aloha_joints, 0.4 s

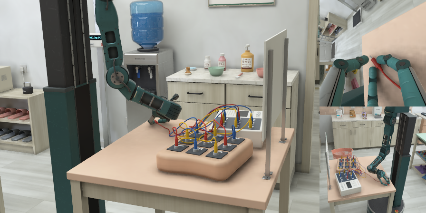R joints -27 -2 64 83 -103 61, 143 273 20, -51 57 -64, 43 -47 -77, 21, tips 0 -19 153, 16 9 153, -16 9 153. Torso joints 795. Base. Camera 910 -1449 552, -39 89 -24, 92 39 -4
[-0.471, -0.036, 1.116, 1.451, -1.803, 1.065, 0.14, 0.000, -0.019, 0.153, 0.016, 0.009, 0.153, -0.016, 0.009, 0.153, 0.795, 0.000, 0.000, 0.000]

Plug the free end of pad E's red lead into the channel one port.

[-0.472, -0.022, 1.075, 1.442, -1.796, 1.039, 0.14, 0.000, -0.018, 0.152, 0.016, 0.009, 0.152, -0.016, 0.010, 0.152, 0.794, 0.000, 0.000, 0.000]
